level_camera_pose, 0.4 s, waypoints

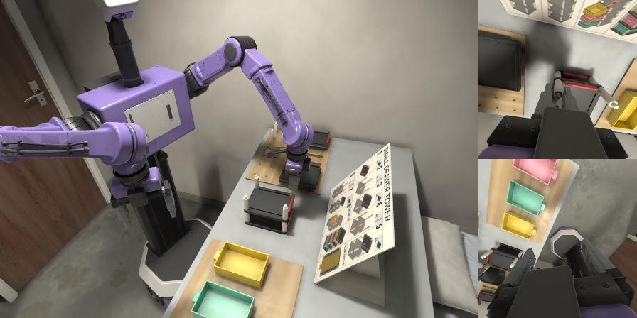R -243 494 432, 0 100 0, -97 0 -24, 94. L 151 686 715, 1 100 0, -36 0 -93, 24. Base. Camera 821, -4 62 79, 100 7 0
R439623358500600500403500476094 L538671429501600500464500407024 B500500500

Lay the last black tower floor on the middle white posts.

L548665446500600500492500400024
